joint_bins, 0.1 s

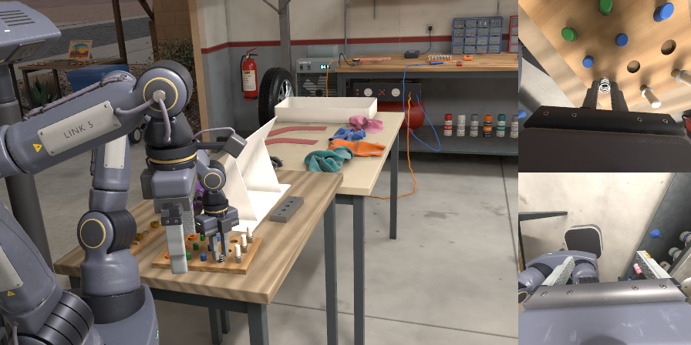R joints 18 -6 23 78 -18 109 0, 320 -306 378, 0 0 -100, 0 -100 0, 110. L joints -19 10 -38 127 -20 41 124, 318 314 40, 0 0 -100, 79 61 0, 20. Torso joints 509. Base. Camera 432 -1011 723, 0 94 -33, 100 -3 -6

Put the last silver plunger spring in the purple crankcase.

128 128 128 128 128 128 128 255 123 119 128 126 124 139 132 1 128 128 128 128
